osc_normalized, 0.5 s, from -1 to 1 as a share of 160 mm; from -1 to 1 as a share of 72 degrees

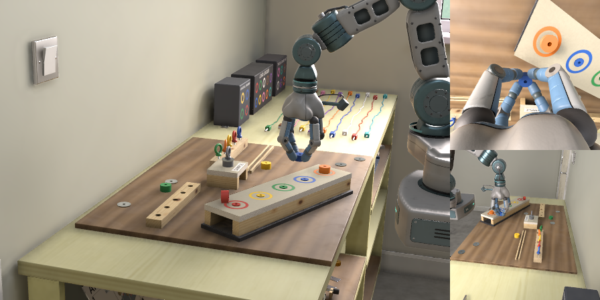R 432 -113 99, 1 0 -100, 67 74 0, 21, tips 0 -19 157, 20 0 157, 0 22 157, -21 0 157. Base. Camera 112 1625 614, 27 -92 -28, -96 -29 3

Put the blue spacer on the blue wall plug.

[-0.191, 0.605, 0.003, -0.004, 0.002, -0.001, 0.92, 0.000, 0.000, 0.000, 0.000, 0.000, 0.000, 0.000, 0.000, 0.000, 0.000, 0.000, 0.000, 0.000, 0.000, 0.000]
